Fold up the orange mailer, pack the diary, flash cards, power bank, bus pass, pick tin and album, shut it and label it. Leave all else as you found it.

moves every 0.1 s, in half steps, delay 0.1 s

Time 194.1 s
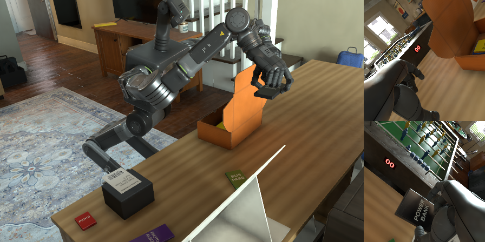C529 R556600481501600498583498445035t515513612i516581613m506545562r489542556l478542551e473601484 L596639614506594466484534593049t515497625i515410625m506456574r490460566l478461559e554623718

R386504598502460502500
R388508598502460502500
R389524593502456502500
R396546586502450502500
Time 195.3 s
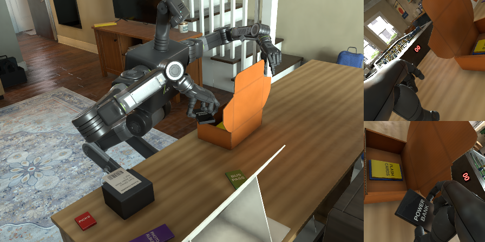C529 R512647519501600499597499526035t515513612i516581613m506545562r489542556l478542551e422624480 L596639614506594467484534593049t515497625i515410625m506456574r490460566l478461559e554623718

R532554560502452500500
R563526580502456500500
R579508594500464500500e655522479
R583504596500468500500e661514495
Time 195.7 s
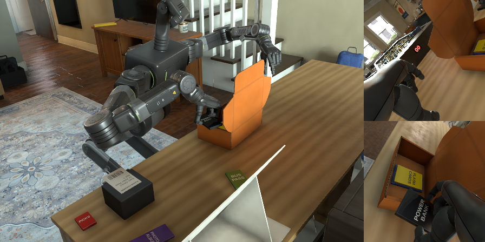C529 R521654531501600500586499552035t515513612i516581613m506545562r489542556l478542551e434628477 L596639614506594467484534593049t515497625i515410625m506456574r490460566l478461559e554623718

R582502598500468500500e661510511
R577506595500468500500e649510525
R570518586500470498500e625514530
R557540567502474498500e591522530
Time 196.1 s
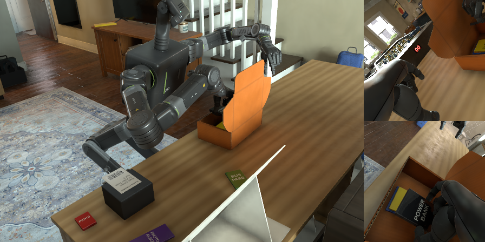C529 R537654550500600500572500569035t515513612i516581613m506545562r489542556l478542551e465631479 L596640614506594467484534593049t515497625i515410625m506456574r490460566l478461559e554622718

R536566542502484498500
R515582520
R501576504
R496558501500500500500
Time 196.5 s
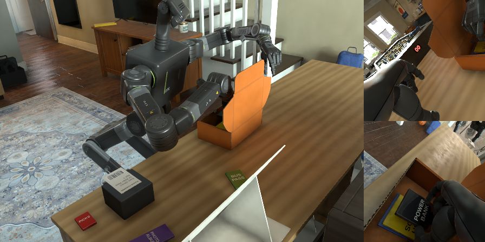C529 R544667558501600500565499576035t515513612i516581613m506545562r489542556l478542551e477637483 L596640614506594467484534593049t515497625i515410625m506456574r490460566l478461559e554623718

R498540498t502509499i500491498r500501500
R498532498
R498518498
hold
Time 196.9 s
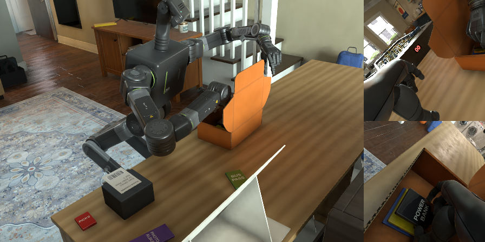C529 R544675558500600500565499576035t516513612i515581613m506545562r490543556l478542551e476643484 L596640614506594467484534593049t515497625i515410625m506456574r490460566l478461559e554623718

hold
Rt500507499i501493499
Rt500502500i500498500
R498496500t500499501i500500501
R498486500t500499502i500501502
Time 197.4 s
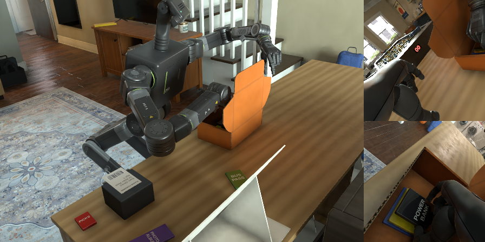C529 R544675558501600500565499576036t516512612i515581613m506545562r490543556l478542551e475643484 L596640614506594467484534593049t515497625i515410625m506456574r490460566l478461559e554623718

R498454500t500499504i500502504
R496424497t500498505i500503506m500500501r500499501l500500501
R483408482500504498500t500495507i500504506m500499505r500497503l500499504
R465418462500508500500t499496504m500498507r500498506l501497504
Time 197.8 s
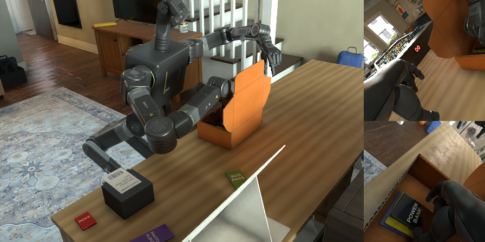C529 R544667558501600500565499576039t516510616i515584618m506545562r490543556l478542551e477639483 L596640614506594467484534593049t515497625i515410625m506456574r490460566l478461559e554623718

R438446430500510500500i500502501m500498508r500500505l501499504e415462469
R415476404500510500500m500500506r500500503e368474465
R403492392500510500500m500500504r500500502l500500502e341482473
R401498390502510502500m500501503r500500502e333482490
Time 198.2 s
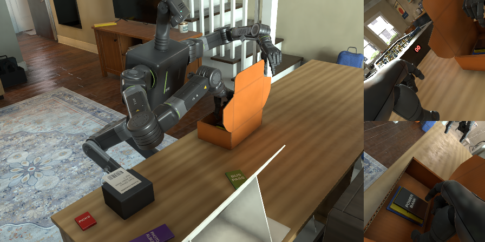C529 R531655543502600500570499571044t515507620i515587621m506543572r490541562l478540556e453631477 L596640614506594466485534593049t515497625i515410625m506456574r490460566l478461559e554623718

R403494390500510502500r500500502l500500502
R409482393500512502500m500500501r500500502
R439440419500514502500r500500502l501500502
R475394449500514500500
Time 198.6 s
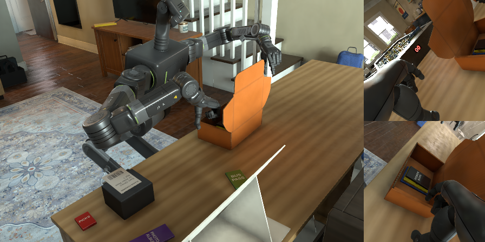C529 R512651521501600501576499565044t515506620i515587621m506544574r490541564l478540558e424626479 L596639614506594467484534593049t515497625i515410625m506456574r490460566l478461559e554622718

R504364469498512500500r500499501
R515358476500512502500
R521358477500510502500e595460485
R525360473500510502500e598442493
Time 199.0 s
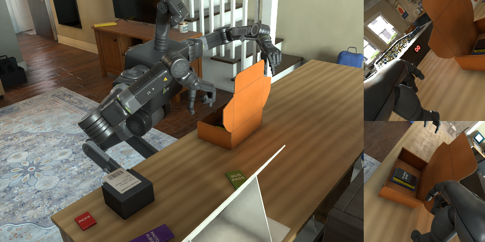C529 R512628515502600500581498559044t515506620i515588621m506543574r490540566l479540559e432623477 L596640614506594467484534593049t515497625i515410625m506456574r490460566l478461559e554622718

R533378457498512500500
R544400436498514500500
R561442409500514500500
R572482390500514500500
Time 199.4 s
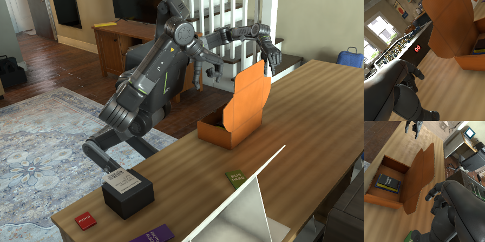C529 R519603507501600500585499553044t515506620i515588621m506543574r490540566l479540559e449613477 L596640614506594467485534593049t515497625i515410625m506456574r490460566l478461559e554623718

R572526386500516502500
R561558397500520502500
R544598424502520500500e489534493
R528628450502518500500
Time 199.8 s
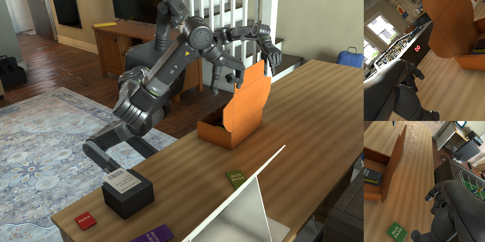C529 R533605486500600502590499543044t515506620i515588621m506543574r490540566l479540559e458612478 L596640614506594467484534593049t515497625i515410625m506456574r490460566l478461559e554623718

R516646470500514500500
R512652480500512500500
R506652487502510500500
R503648492502510500500e454544502
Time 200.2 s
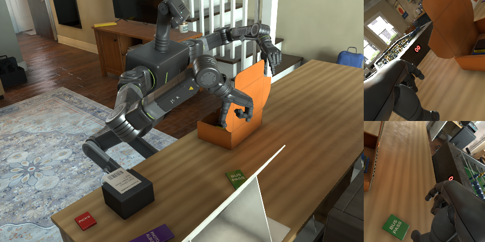C529 R537631478500600503594499533044t515506620i515588621m506543574r490540566l479540559e450623476 L596639614506594467485534593049t515497625i515410625m506456574r490460566l478461559e554623718

R501646494502508500500e458536504
R500632498502508500500
R498590500
R498536502
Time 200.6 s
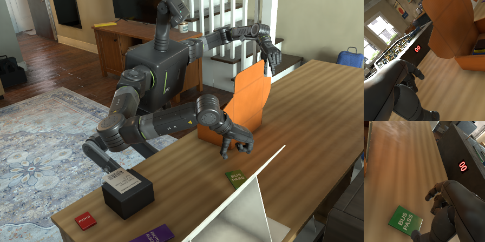C529 R538660477499600505596499528044t515506620i515588621m506543574r490540566l479540559e442632477 L596640614506594467484534593049t515497625i515410625m506456574r490460566l478461559e554623718

hold
R498500500
hold
R500516498
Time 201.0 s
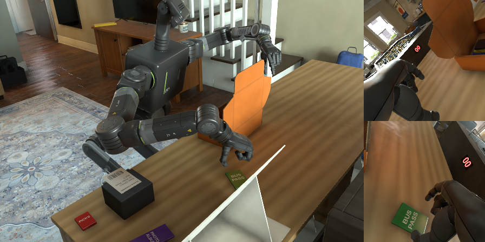C529 R538664477500600505596499527044t515506620i515588621m506543574r490540566l479540559e441633477 L596639614506594467485534593049t515497625i515410625m506456574r490460566l478461559e554623718

R499540496500498500500
R499556496
R500554498
R500544500
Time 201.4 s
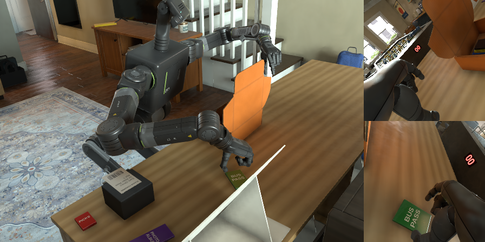C529 R538670476499600505596499527044t515506620i515588621m506543574r490540566l479540559e441635477 L596640614506594467484534593049t515497625i515410625m506456574r490460566l478461559e554623718

R500534500
R498528500
R498526500
R498522500
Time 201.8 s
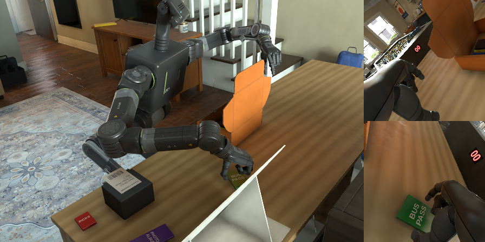C529 R538678476499600505596499528044t515506620i515588621m506543574r490540566l479540559e440637477 L596640614506594467484534593049t515497625i515410625m506456574r490460566l478461559e554623718

hold
Rt499500500
hold
hold
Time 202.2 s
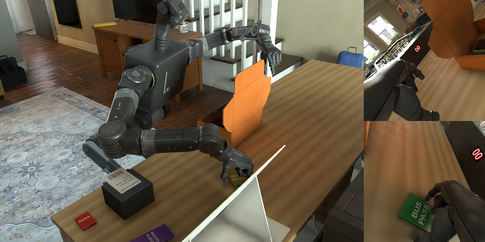C529 R538680476499600505596499527044t515506620i515588621m506543574r490540566l479540559e440638477 L596640614506594467484534593049t515497625i515410625m506456574r490460566l478461559e554623718

R498512502t500504495i500495492
R498520502t500506492
R498520502t500506492i500496492
R500516502t501505493i501496493
Rt501504495i501495494
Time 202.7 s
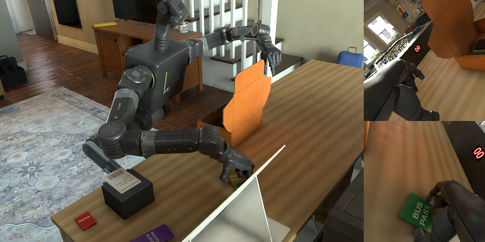C529 R538682476499600505596500527037t515511613i515582613m506543574r490540566l479540559e440638478 L596640614506594467484534593049t515497625i515410625m506456574r490460566l478461559e554623718

Rt500503501i500497501
Rt499504502i500496503m500500497r500501498l500500499
Rr500500497l500500498
Rt500505498i501494498m500500497r500500497
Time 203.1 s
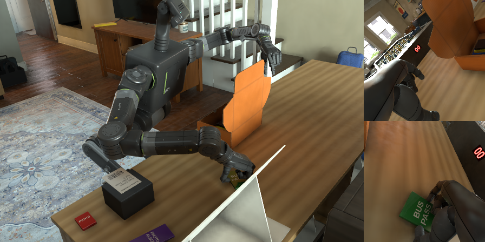C529 R539682476500600505596499527034t515513611i515581611m506543574r490540565l479540559e440639478 L596639614506594467484534593049t515497625i515410625m506456574r490460566l478461559e554623718

R498506498m500500497r500500497l500500498
R498494498
R496478501
R496458501
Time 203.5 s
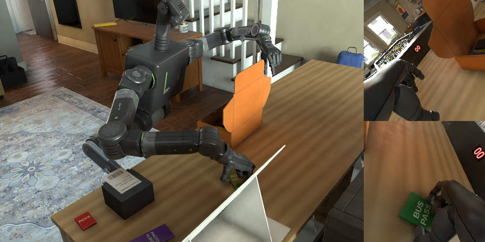C529 R539682476500600505596499527033t515514610i515580610m506544569r490540562l478540556e440639478 L596640614506594467484534593049t515497625i515410625m506456574r490460566l478461559e554623718

R498440500t500505499m500500499r500501499l501501499
R500416502500498500500
R498394502498496500500t500506499i501494499m500500498r500501498l500501498e518466496
R497376504498494500500e524458495
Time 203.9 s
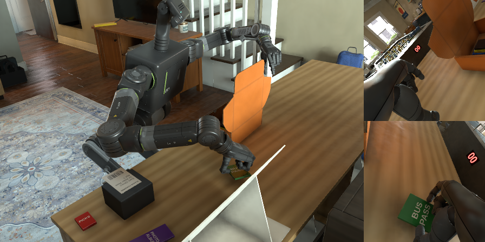C529 R538670476500600505596499528032t515514609i515579610m506543568r490541561l479540555e441636477 L596639614506594467485534593049t515497625i515410625m506456574r490460566l478461559e554623718

R495364507498492498500t501508499i501492499m500500497r500501497l500500498e532458496
R493360511498490498500e540458497
R492358513498490500500t501509499i501491498m500501497r500501498l500501498e544450498
R490360517498490500500
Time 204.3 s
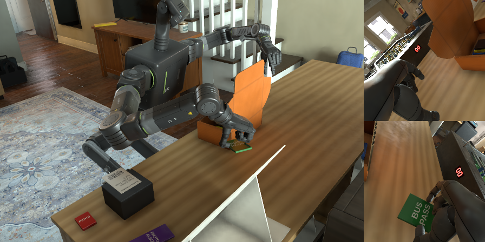C529 R538640477500600503594499534032t516514609i516579611m506544565r490542558l478541553e448625476 L596639614506594467484534593049t515497625i515410625m506456574r490460566l478461559e554622718

R487360522498490500500m500501498r500501498l500501498
R482360529498490498500
R475370540496488499500
R460402564496486499500e515448508
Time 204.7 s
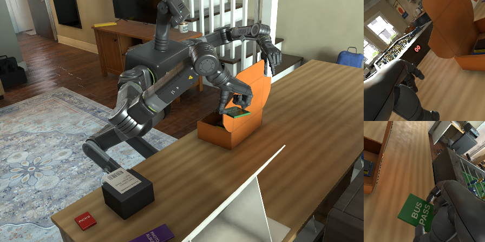C529 R535615481501600502592499539033t516514610i516579611m506545563r490543556l478542551e455617477 L596640614506594467484534593049t515497625i515410625m506456574r490460566l478461559e554623718

R443438590498484500500
R430472608500484500500
R426500613500486500500
R434546597500486500500
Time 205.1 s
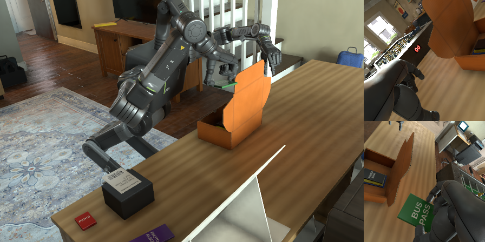C529 R526600497501600500587499549033t516514610i516579611m506545563r490543556l478542551e455611478 L596640614506594467485534593049t515497625i515410625m506456574r490460566l478461559e554623718

R447590574502486502500
R460624550504488501500e417552497
R470638532502490500500e408546504
R475646525502490500500e409540510
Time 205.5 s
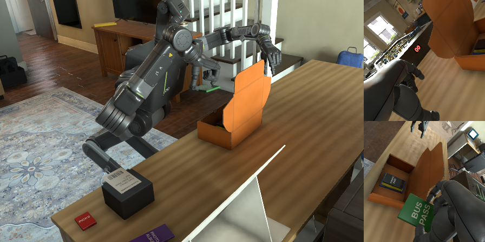C529 R515614513501600499583499556033t516514610i516579611m506545563r490543556l478542551e442618476 L596640614506594467484534593049t515497625i515410625m506456574r490460566l478461559e554623718

R481646525502490500500e421530514
R490642528502488500500
R503628536500484500500
R532586558500484500500
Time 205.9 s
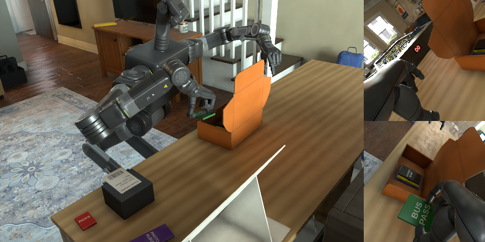C529 R511642518501600500578499562033t516514610i516579611m506545563r490543556l478542551e426625479 L596639614506594467484534593049t515497625i515410625m506456574r490460566l478461559e554623718

R561538581502486500500
R579510592500488500500e639522484
R581504596500490498500
R579502594500492498500
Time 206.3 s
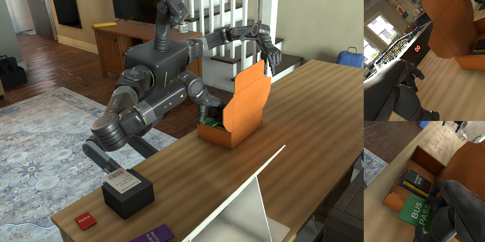C529 R524654534500600500571500571033t516514610i516579611m506545563r490543556l478542551e449631476 L596640614506594467484534593049t515497625i515410625m506456574r490460566l478461559e554623718

R577504595500492498500
R574514587500490498500
R565528576500490498500
R543554551e557520523
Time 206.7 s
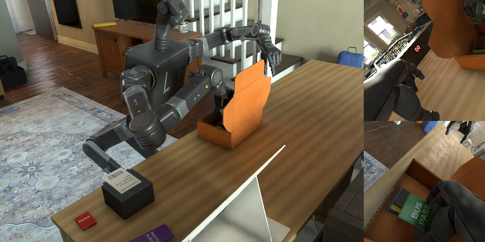C529 R539656553500600500566500575033t516514610i516579611m506545563r490543556l478542551e475634482 L596640614506594467484534593049t515497625i515410625m506456574r490460566l478461559e554623718

R520574526
R505572505
R498554500
R498538498
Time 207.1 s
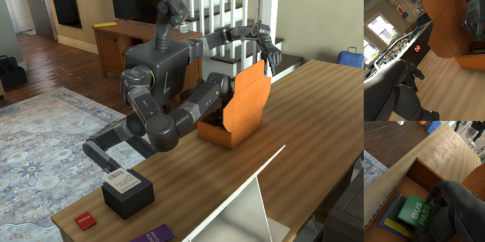C529 R544668558501600500565500576033t516514610i516579611m506545563r490543556l478542551e477640484 L596640614506594467485534593049t515497625i515410625m506456574r490460566l478461559e554623718

R498528498
R498518498
hold
hold
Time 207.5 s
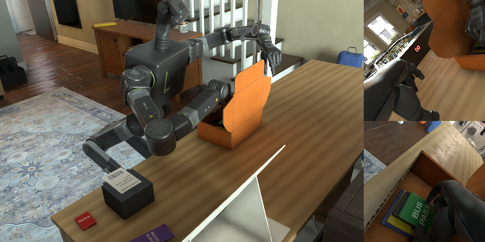C529 R544673558501600500565499576033t516514610i516579611m506545563r490543556l478542551e476642484 L596640614506594467484534593049t515497625i515410625m506456574r490460566l478461559e554623718

hold
Re502506502
Re503528510
Re506548517
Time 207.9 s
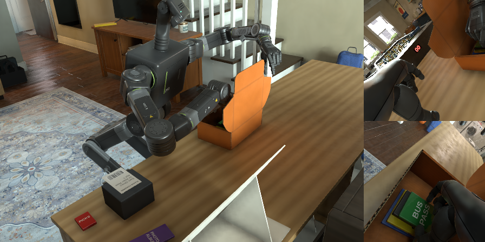C529 R544673558501600500565499576033t516514610i516579611m506545563r490543556l478542551e476644484 L596640614506594467484534593049t515497625i515410625m506456574r490460566l478461559e554623718

Re507556521
R498502500e509556525
Re509546523
hold
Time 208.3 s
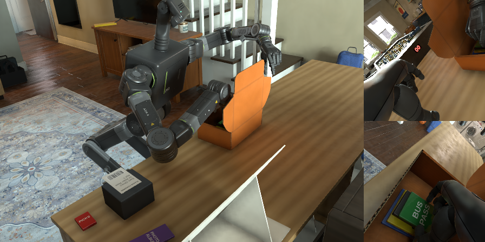C529 R544673558501600500565499576033t516514610i516579611m506545563r490543556l478542551e477656489 L596640614506594467484534593049t515497625i515410625m506456574r490460566l478461559e554623718

R498502498
hold
hold
Rt500505499i501494498
R498498500t500501500i500499500
